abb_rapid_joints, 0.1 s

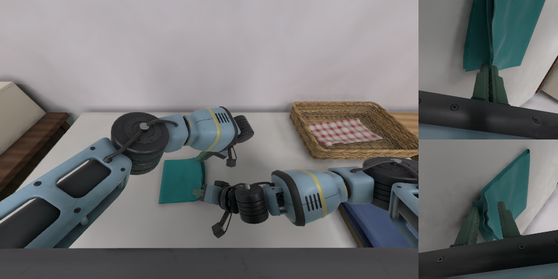R joints 90 32 -105 125 16 -47 122, 380 30 28, 36 64 -68, -4 74 67, 30. L joints 109 -16 -118 47 87 -105 69, 513 37 42, -7 67 -74, -6 74 67, 3. Torso joints 404. Base. Head 0 50. Camera 192 0 544, 64 0 -77, 0 -100 0
T_ROB_R: MoveAbsJ [90.1,32.1,-104.6,124.8,16.3,-47.2,122.4], vmax, fine, tool0;
T_ROB_R: g_MoveTo 30.0;
T_ROB_L: MoveAbsJ [108.7,-15.8,-118.1,47.4,87.4,-105.4,68.7], vmax, fine, tool0;
T_ROB_L: g_MoveTo 2.6;
Set_torso [403.5];
Set_base [0.0,0.0,0.0];
Set_head [-0.1,49.9];

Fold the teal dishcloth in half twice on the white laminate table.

T_ROB_R: MoveAbsJ [89.7,31.3,-104.3,124.3,16.2,-47.5,122.5], vmax, fine, tool0;
T_ROB_L: MoveAbsJ [108.7,-15.8,-118.1,47.4,87.4,-105.4,68.6], vmax, fine, tool0;
T_ROB_L: g_MoveTo 0.0;
Set_base [0.0,0.1,0.0];
